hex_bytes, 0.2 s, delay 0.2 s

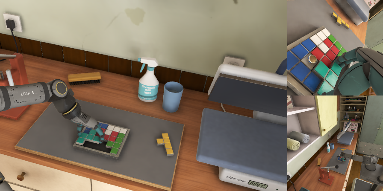R -133 750 686, -1 100 2, 97 1 -25, 69, tips 12 1 104, 18 82 106, 4 83 105. Base. Camera 1656, 5 62 78, 100 -8 0

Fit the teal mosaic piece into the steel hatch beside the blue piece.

800800806800800800547800800800800800800800800800800800800
